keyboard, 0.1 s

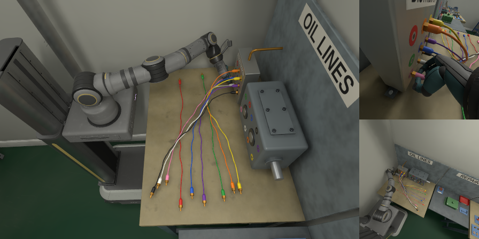R 202 768 717, 55 83 10, -1 12 -99, 1, tips 12 30 89, 15 49 91, 5 38 53. Base. Camera 810, -6 84 54, 100 7 0

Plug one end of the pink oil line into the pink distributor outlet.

> d1 x1
